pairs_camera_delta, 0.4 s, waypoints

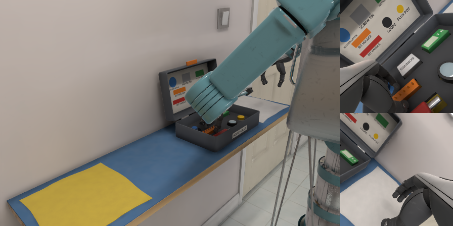R 433 -129 1198, 3 92 38, -72 -24 65, 50, tips 15 14 124, 21 78 126, 4 79 125. L 150 54 1039, 3 92 39, 71 25 -66, 16, tips 15 -25 124, 15 -69 125, 7 -43 67. Base. Camera 488, -3 -92 -38

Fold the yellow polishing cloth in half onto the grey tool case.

R: position x=-3 y=+2 z=-4 grip=-3 thumb thumb_x=+0 thumb_y=+2 thumb_z=+0 index index_x=+0 index_y=-1 index_z=+0 middle middle_x=+0 middle_y=-2 middle_z=+0 | L: position x=-1 y=-7 z=-4 grip=+2 thumb thumb_x=+0 thumb_y=+2 thumb_z=+1 index index_x=+0 index_y=-2 index_z=+0 middle middle_x=-1 middle_y=+0 middle_z=+6 | base forward=+0 left=+0 turn_left=+0.0
